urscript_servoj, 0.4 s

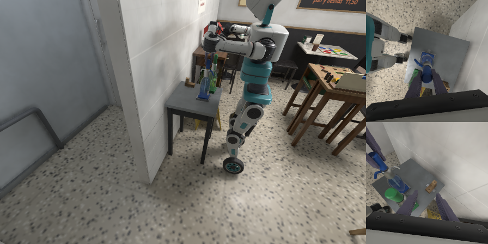R joints 42 79 -36 136 -102 66 19, 425 -233 1025, 48 34 -81, 58 -82 0, 60. L joints 93 13 -83 99 -86 97 -161, 398 -1 1021, 0 0 -100, 92 39 0, 31. Torso joints 398. Base. Camera 214 1318 1496, 21 -74 -64, -95 -30 4
servoj([0.7400, 1.3858, -0.6369, 2.3788, -1.7812, 1.1506, 0.3377]) # right
rq_move(135) # right
servoj([1.6216, 0.2353, -1.4474, 1.7234, -1.5008, 1.6979, -2.8167]) # left
rq_move(194) # left
set_torso([0.398])
set_base([0.000, 0.000, 0.0000])

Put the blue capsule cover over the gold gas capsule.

servoj([1.6202, 0.2352, -1.4485, 1.7236, -1.5022, 1.6968, -2.8179]) # left
rq_move(172) # left
set_base([0.000, 0.000, 0.0001])
